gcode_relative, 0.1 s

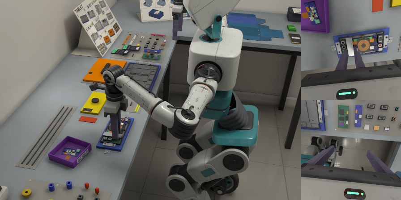R 285 -360 963, 0 0 -100, 0 -100 0, 128. L 351 457 857, 0 0 -100, 6 -100 0, 22. Base. Camera -58 1503 1726, 21 -82 -54, -96 -26 2

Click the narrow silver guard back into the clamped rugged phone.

T2 G91 G1 X0.0 Y0.0 Z0.0 A0.0 B0.0 C0.0 S18.7
